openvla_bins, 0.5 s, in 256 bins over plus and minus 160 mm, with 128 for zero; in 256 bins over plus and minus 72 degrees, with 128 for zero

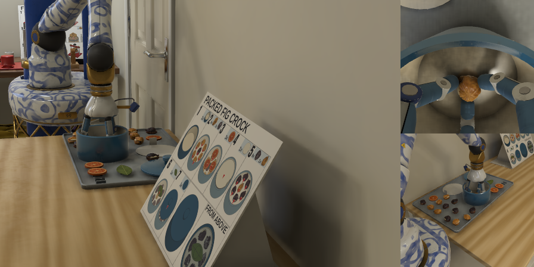R -272 38 1859, -1 97 26, -46 22 -86, 27, tips 0 -21 147, 20 11 147, -18 11 147. Base. Camera 1341, 1 -97 -25

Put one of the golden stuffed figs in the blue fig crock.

128 128 128 128 128 128 58 128 124 129 132 130 129 124 130 128 128 128 128
